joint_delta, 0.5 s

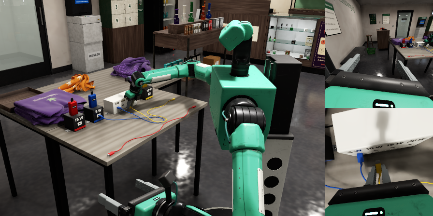R joints 63 74 -69 102 -119 77 66, 594 -524 51, 31 -23 -92, -58 -81 1, 16. L joints 4 47 57 97 111 -88 125, 450 620 302, 78 -62 -7, -62 -76 -21, 110. Torso joints 560. Base. Camera 340 1202 772, 2 -92 -39, -100 -3 1

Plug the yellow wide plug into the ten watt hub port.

R524477484438508487462484 L500500500500500500500500 B500500500
